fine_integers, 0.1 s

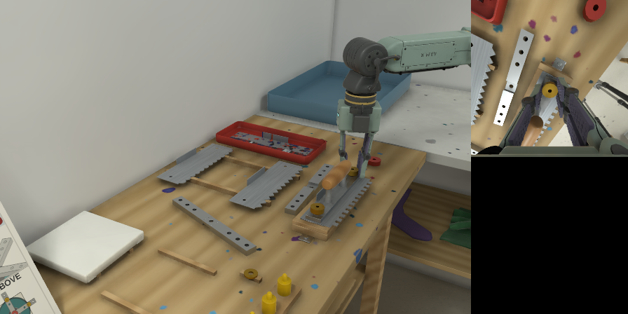R 590 12 877, 0 0 -100, -76 -65 0, 25. Base. Camera 67 890 1366, 65 -63 -43, -70 -71 0
59024,1219,87726,-28516,13116,24,2504,0,0,0

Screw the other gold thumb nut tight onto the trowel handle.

58912,1134,87726,-24479,19642,13,18,9,-2,-2
